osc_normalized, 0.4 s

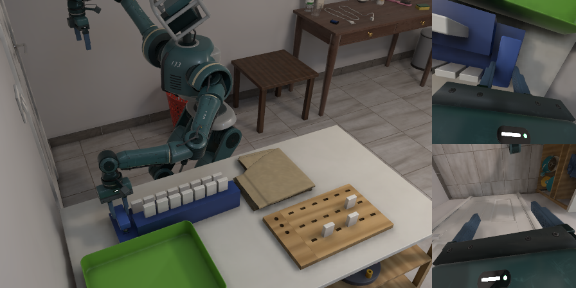R 381 -293 417, 0 0 -100, 0 100 0, 110. L 570 419 90, 2 18 -98, 99 -13 0, 35. Base. Camera 842 1407 1141, -45 -65 -61, -83 56 0

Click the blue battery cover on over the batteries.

[0.000, 0.000, 0.000, 0.000, 0.000, 0.000, -1.00, -0.004, -0.017, -0.122, 0.075, -0.012, -0.003, 1.00, 0.000, 0.000, 0.000]
